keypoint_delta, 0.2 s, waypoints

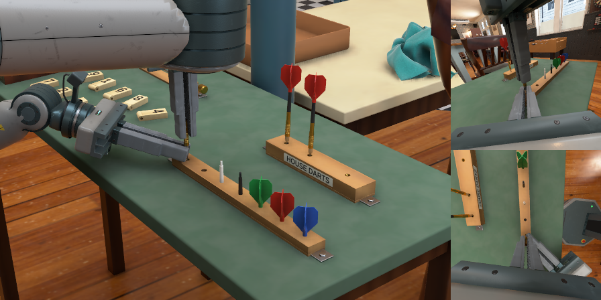R -76 509 1124, 1 100 0, -91 0 -42, 7. L -85 550 1126, 95 26 -16, -17 -1 -99, 6. Base. Camera 1432, -1 44 90, 100 2 0

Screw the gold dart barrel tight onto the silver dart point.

R500500500504500519496500481 L500500500501500507499500495 B500500500
